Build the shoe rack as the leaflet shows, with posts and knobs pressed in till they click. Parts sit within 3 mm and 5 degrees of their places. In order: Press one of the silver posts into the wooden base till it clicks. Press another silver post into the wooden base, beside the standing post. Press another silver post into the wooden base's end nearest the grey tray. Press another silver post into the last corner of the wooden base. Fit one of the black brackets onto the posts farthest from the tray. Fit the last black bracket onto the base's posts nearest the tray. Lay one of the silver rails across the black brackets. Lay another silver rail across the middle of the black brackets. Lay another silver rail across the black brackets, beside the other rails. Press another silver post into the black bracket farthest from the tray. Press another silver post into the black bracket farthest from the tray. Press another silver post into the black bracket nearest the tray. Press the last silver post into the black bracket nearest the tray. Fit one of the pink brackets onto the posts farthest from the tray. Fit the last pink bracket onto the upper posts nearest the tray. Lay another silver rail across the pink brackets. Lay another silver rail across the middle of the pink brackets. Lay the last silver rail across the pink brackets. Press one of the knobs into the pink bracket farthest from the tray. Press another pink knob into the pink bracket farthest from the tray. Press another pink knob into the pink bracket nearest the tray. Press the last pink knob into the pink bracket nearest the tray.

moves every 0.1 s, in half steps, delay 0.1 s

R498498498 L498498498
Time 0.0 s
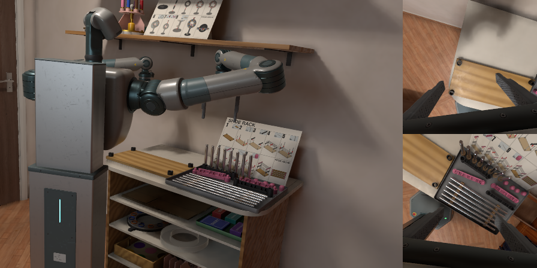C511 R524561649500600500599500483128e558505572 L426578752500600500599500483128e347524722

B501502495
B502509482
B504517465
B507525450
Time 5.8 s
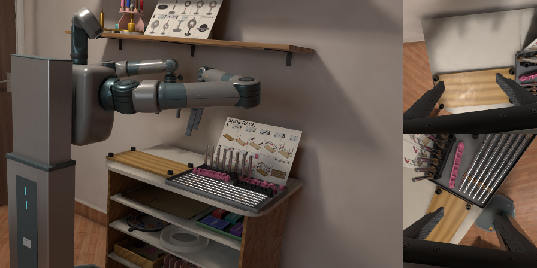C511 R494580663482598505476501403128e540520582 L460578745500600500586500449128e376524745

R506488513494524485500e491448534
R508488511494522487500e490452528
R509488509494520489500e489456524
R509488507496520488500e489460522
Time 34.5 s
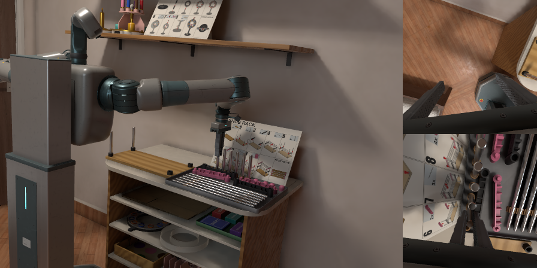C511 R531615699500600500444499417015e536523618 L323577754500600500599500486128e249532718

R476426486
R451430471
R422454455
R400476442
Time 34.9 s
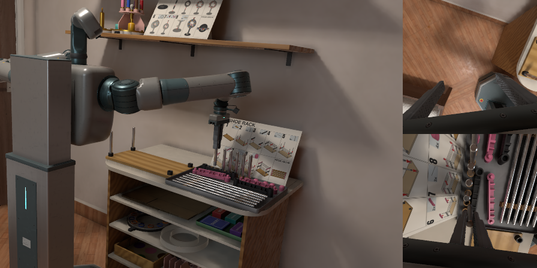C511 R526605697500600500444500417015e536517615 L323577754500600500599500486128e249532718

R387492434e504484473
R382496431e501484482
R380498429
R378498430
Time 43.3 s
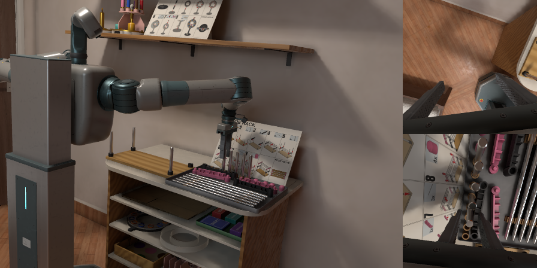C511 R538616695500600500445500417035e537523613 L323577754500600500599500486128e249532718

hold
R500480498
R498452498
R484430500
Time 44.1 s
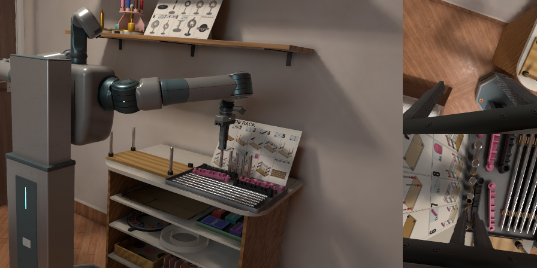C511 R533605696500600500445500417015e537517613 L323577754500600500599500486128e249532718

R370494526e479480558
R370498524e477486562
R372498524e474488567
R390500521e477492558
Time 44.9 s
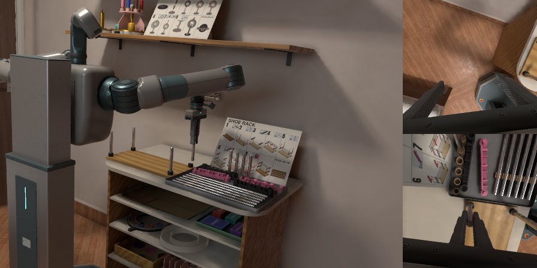C511 R498604703501600500445500417015e530512628 L323578754500600500599500486128e249532718

hold
hold
hold
R499516496
R501532494
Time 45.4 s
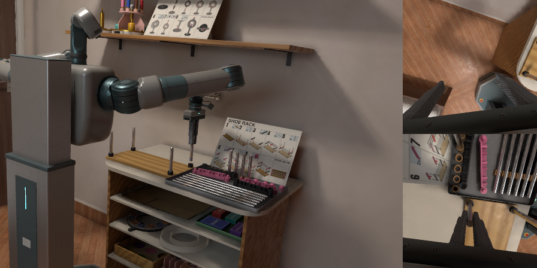C511 R497604704500600500445500417015e530512629 L323577754500600500599500486128e249532718

R501544494
R501548496
R502548498
R500546498
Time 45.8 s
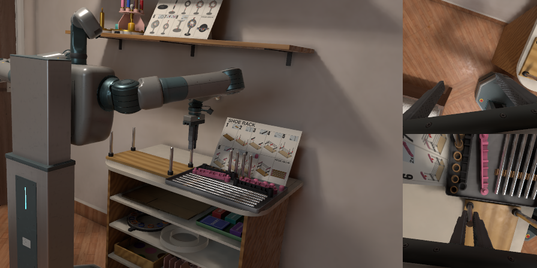C511 R497611703500600500445500417015e531516630 L323577754500600500599500486128e249532718

R499534496
R500532498
R502520498
R501504496
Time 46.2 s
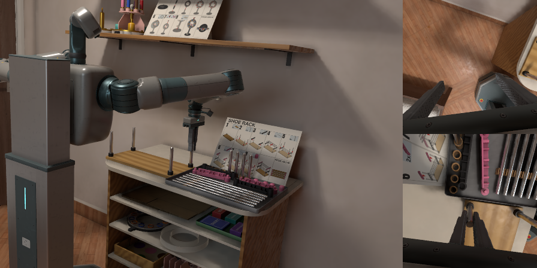C511 R497613703500600500445500417015e531518630 L323577754500600500599500486128e249532719

R501494496
R501486496
R500484498
R500484498
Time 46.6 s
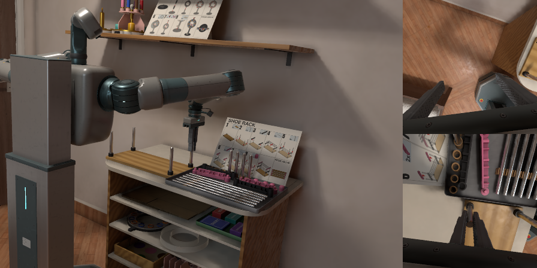C511 R497613703500600500445500417015e531518630 L323578755500600500599500486128e249532719

Re495488507
hold
hold
hold
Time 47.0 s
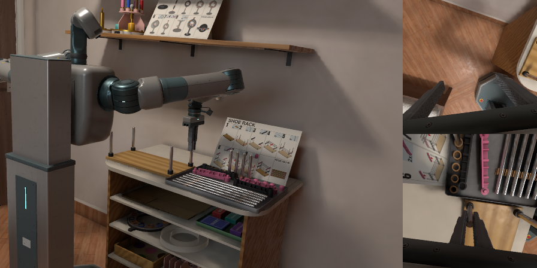C511 R496612703501600500445500417015e530516630 L323577754500600500599500486128e249532718

hold
R501504496
R501512496500500502521
R501512496
hold
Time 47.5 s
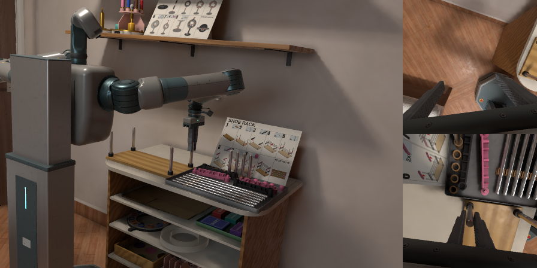C511 R497613703500600500445500417034e531517630 L323577754500600500599500486128e249532718

hold
R500496498
R502466498
R502432498
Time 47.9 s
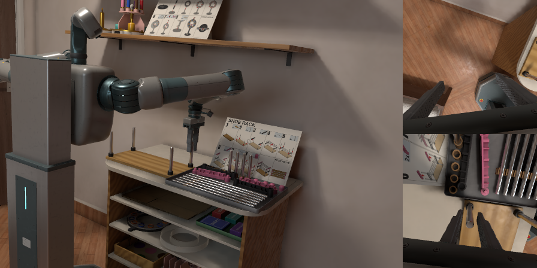C511 R497613703500600500445500417036e531517630 L323577754500600500599500486128e249532718

R507412495
R515414490
R532444485
R551480478500500500508e511494468
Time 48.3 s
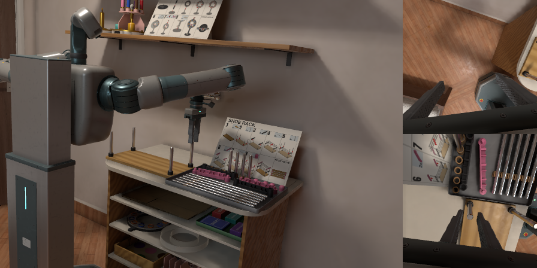C511 R498600703500600500445500417036e531512627 L323577754500600500599500486128e249532718

R572526471e518516461
R590560464
R601584460
R603594458
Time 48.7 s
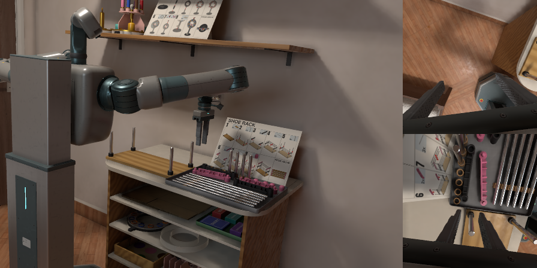C511 R510605698500600500445500417044e534513621 L323577754500600500599500486128e249532718

R603596458
R601592460
R584580467e511540476
R561564474e506530487
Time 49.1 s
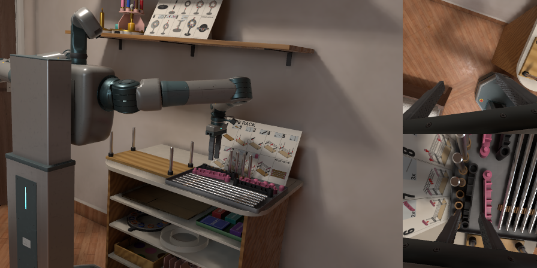C511 R527620692499600500445499417044e537523613 L323577754500600500599500486128e249532718

R534540485
hold
hold
hold
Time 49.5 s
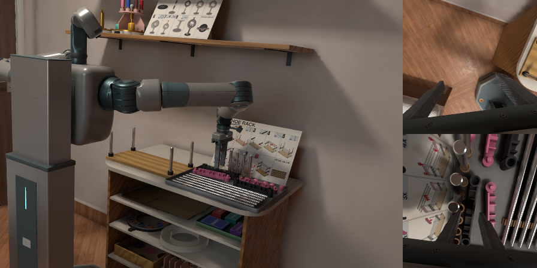C511 R533627690500600500445500417044e538527611 L323577754500600500599500486128e249532718

R500498498
hold
R500504498500500500490
R500516498
R500526498
R500530498
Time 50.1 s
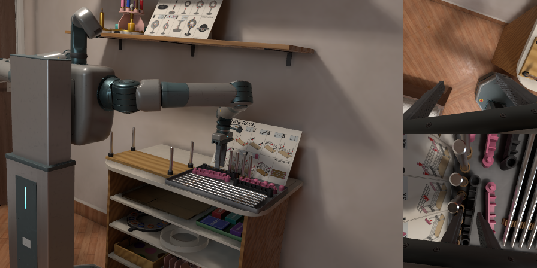C511 R533628690500600500445500417034e538527611 L323577754500600500599500486128e249532718

R500522498
hold
hold
R500500498
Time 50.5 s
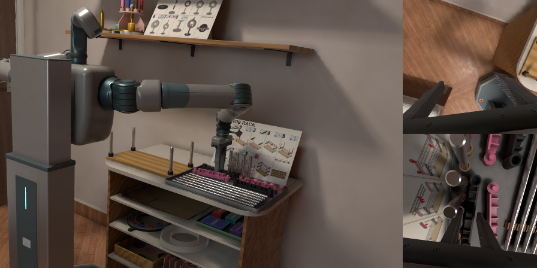C511 R533632690500600500445500417034e538529612 L323577754500600500599500486128e249532718

R500500498500500500466
hold
hold
hold
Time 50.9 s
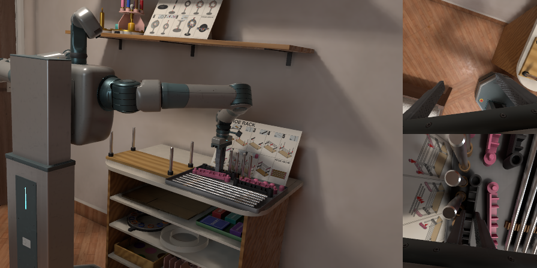C511 R533632690500600500445500417021e538529612 L323577754500600500599500486128e249532718

R500494498
R500466498
R500430498
R498394498
R497372496e498442484
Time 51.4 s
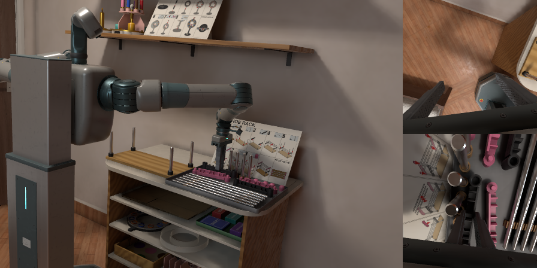C511 R533628690500600500445500417021e538528611 L323577754500600500599500486128e249532718

R497362496e495436483
R496362499
R479378505500506500500
R461402512500512500500
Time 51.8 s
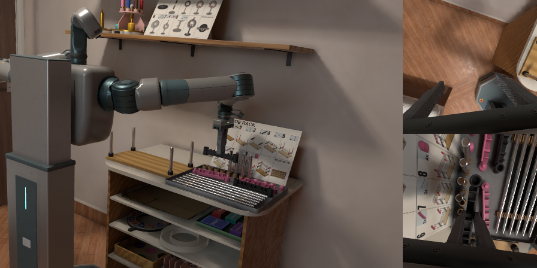C511 R533607690500600500445500417021e538518607 L323577754500600500599500486128e249532718

R448434518500518500500
R439458522498522500500
R417476529498530500500e482472551
R395484538500538500500e476470566
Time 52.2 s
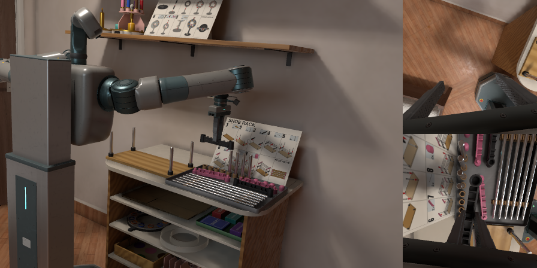C511 R525594692500600500438500422021e536511609 L323577754500600500599500486128e249532718

R377490543500544500500e471470575
R370494546500548500500e466474584
R368496547500548502500e461476589
R368498547502548502500
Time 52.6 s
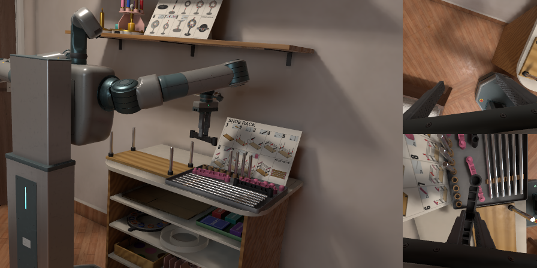C511 R507592699501600499421500438021e532506620 L323577754500600500599500486128e249532718

R368498547502548502500
R368498547500548500500
R366498547500550500500e435480601
R368498547500550500500e428478600
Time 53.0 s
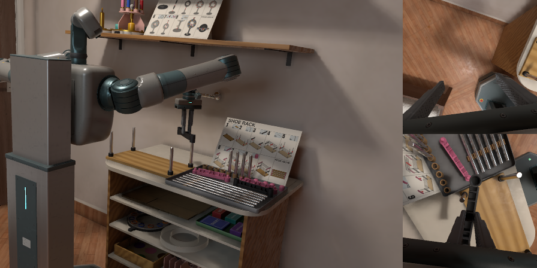C511 R485592708500600500407500462021e524502636 L323577754500600500599500486128e249532718

R368498547502548502500e423478595
R368498547502548502500e417480594
R367498545502548502500
R368498547500548502500
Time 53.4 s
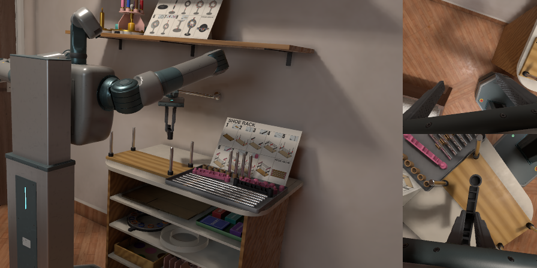C511 R463592716500600500401500489021e512498652 L323577754500600500599500486128e249532718

R370498546500548500500
R370498546500548500500
R368498547502550500500
R368498547502550502500e386492572
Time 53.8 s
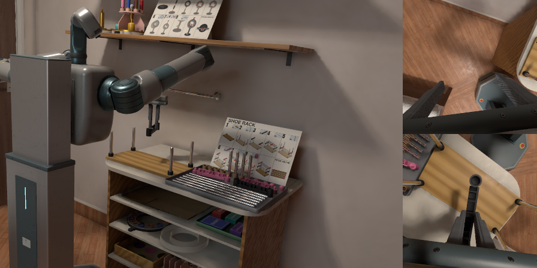C511 R441592724500600499401500517021e496496666 L323577754500600500599500486128e249532718

R370498546502548502500
R375498543502546502500
R394498536502538500500
R417498527502530500500
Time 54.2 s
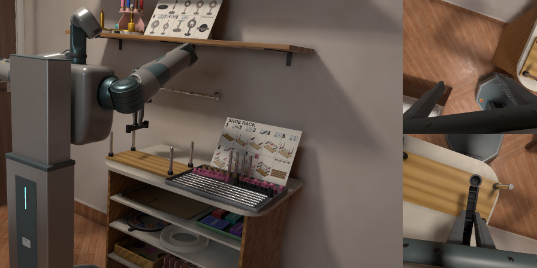C511 R419592733500600499410500544021e477495677 L323577754500600500599500486128e249532719

R450498516
hold
R494498501500504502500
hold
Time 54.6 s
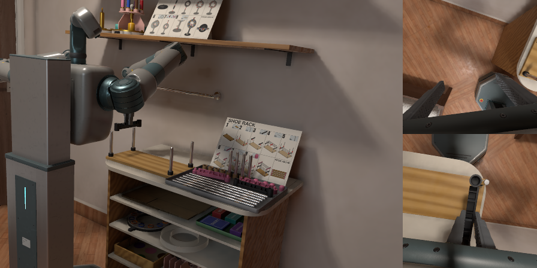C511 R409592737500600500416500555021e467495682 L323577754500600500599500486128e249532719

hold
hold
R484496504
R470498513500498500500
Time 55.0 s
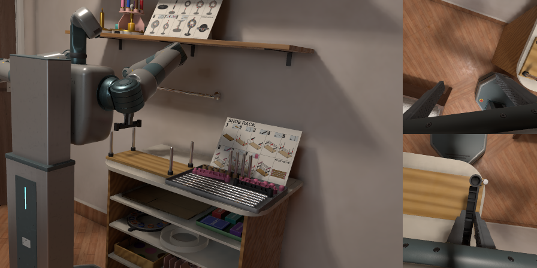C511 R409592737500600500417500556021e468495682 L323577754500600500599500486128e249532719

R460504518
R462512518
R475520510
R486528504502500500500
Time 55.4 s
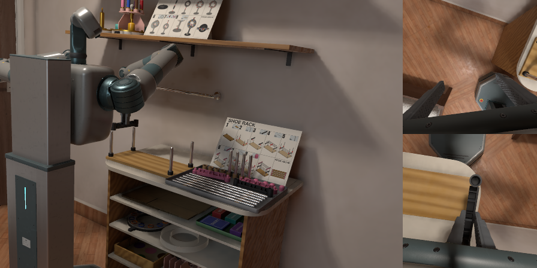C511 R403593740500600499417500555021e462498684 L323577754500600500599500486128e249532719

R496532499
R500532498
R502522498
hold
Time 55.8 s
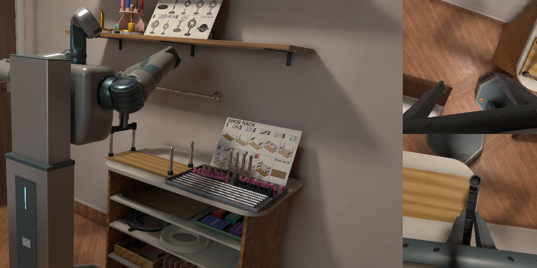C511 R401598741500600500417500555021e460501686 L323577754500600500599500486128e249532719

hold
hold
hold
R499504496500500500515
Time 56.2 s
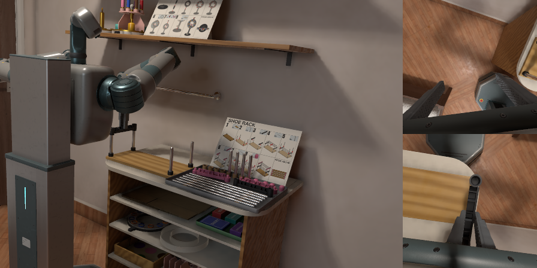C511 R402599741500600500417500555021e460501686 L323577754500600500599500486128e249532719

hold
hold
hold
R505484495
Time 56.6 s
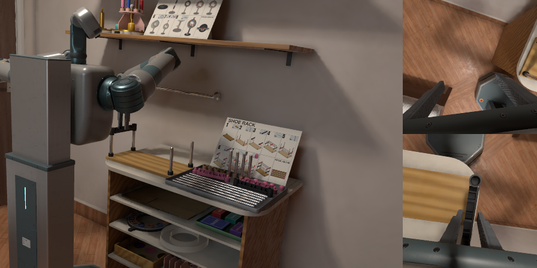C511 R401600741500600500417500555036e460502686 L323577754500600500599500486128e249532719

R515460490500498500500
R539450476500492500500
R571456459500484500500
R598476442500476500500
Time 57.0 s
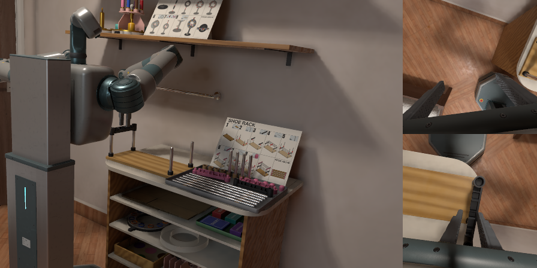C511 R405595739500600500415500553036e463499685 L323577754500600500599500486128e249532719

R615496432500470500500
R622510427500468500508
R624518426498466500500e612502438
R624522426498466500500
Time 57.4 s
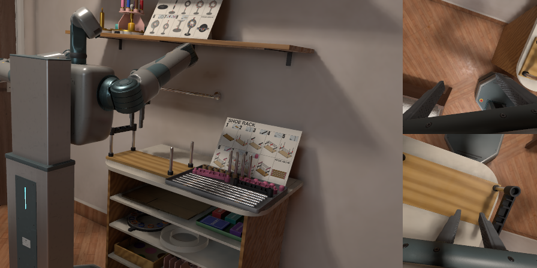C511 R423594728500600501408500538044e480495676 L323577754500600500599500486128e249532719

R622524427498466500500
R622524425500466500500
R624526424500468498500
R624524424500468498500e596518414
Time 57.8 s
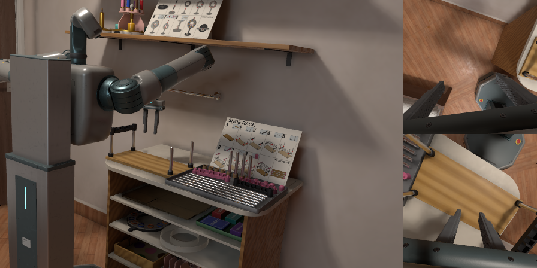C511 R444598716500600500402499520044e499496664 L323577754500600500599500486128e249532718

R624524426498468498500e592520411
R624524426498466500500e587522406
R624524426500466500500
R624524424500466500500
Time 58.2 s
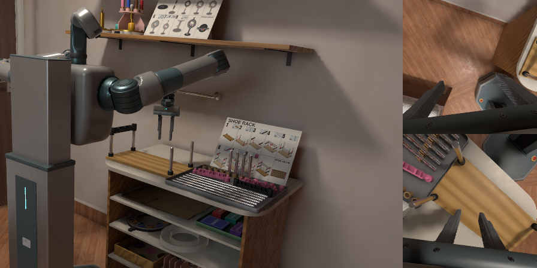C511 R464603704500600500400500501044e515499649 L323577754500600500599500486128e249532718

R624524424500466498500
R622524427500468498500e563530393
R622526427500468498500e556526390
R622526427500466500500e555546384
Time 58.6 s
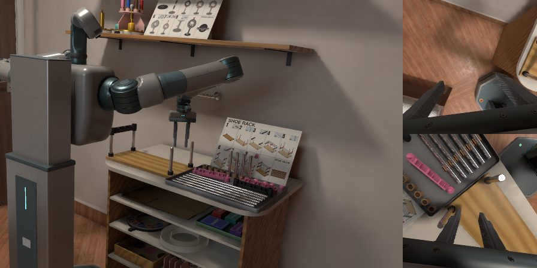C511 R485607693500600500402500482044e528504630 L323577754500600500599500486128e249532718

R622526427498466500500e553558381
R624526426498466500500
R626528426500468498500
R624526426500466498500
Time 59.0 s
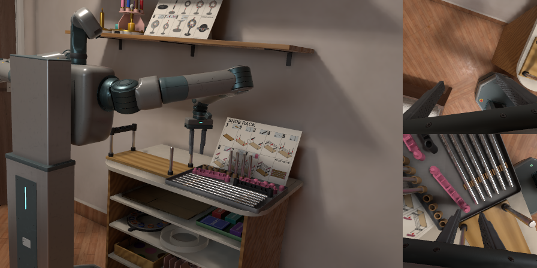C511 R505611681499600500407499463044e536512610 L323577754500600500599500486128e249532718

R622526427500466498500e520550394
R622526427500466500500
R624526426500466500500
R624526426500466498500
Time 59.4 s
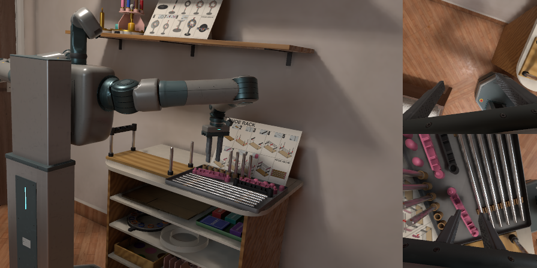C511 R525616669499600500416500446044e540520591 L323577754500600500599500486128e249532718

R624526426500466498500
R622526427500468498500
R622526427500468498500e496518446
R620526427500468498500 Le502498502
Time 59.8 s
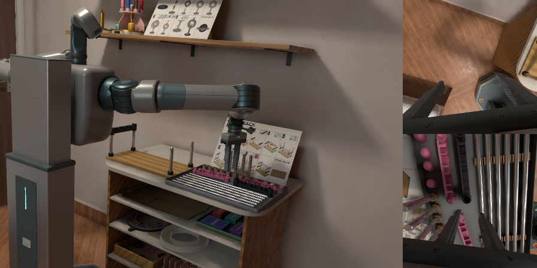C511 R546620657499600500428500431044e540526577 L323577754500600500599500486128e249532718

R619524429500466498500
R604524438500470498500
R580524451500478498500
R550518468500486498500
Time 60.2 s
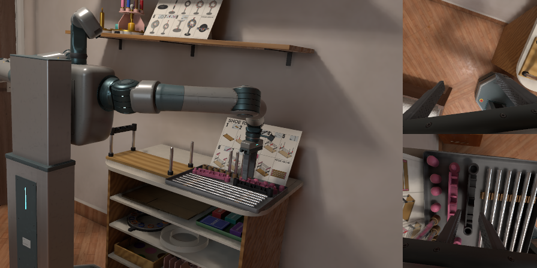C511 R564625646499600500441500419044e540528570 L323577754500600500599500486128e249532718

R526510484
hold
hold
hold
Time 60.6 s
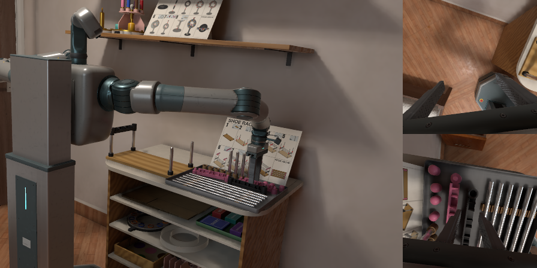C511 R569627643500600500445500416044e539530569 L323577754500600500599500486128e249532718

R481502511500500500490
R465510522
R459520524
R467530519
R479540511e505526517
